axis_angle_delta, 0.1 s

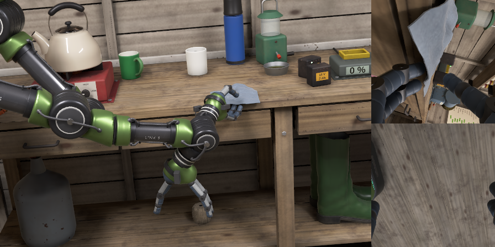R 625 28 667, 0 0 -100, 100 0 0, 126, tips 0 -75 146, 12 74 147, -12 74 147. L 734 446 833, 42 89 -17, -4 20 98, 23, tips 0 21 146, 12 -18 147, -12 -21 147. Camera 959 -1415 1476, -19 92 -35, 98 18 -8

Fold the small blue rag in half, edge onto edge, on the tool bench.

right position: 0.0 0.0 0.0; rotation: 0.59 -0.81 -0.03 0.1
left position: 0.1 -0.1 0.4; gripper: 1.4; thumb: 0.0 -0.5 0.0; index: 0.0 0.6 0.0; middle: 0.0 0.5 0.0
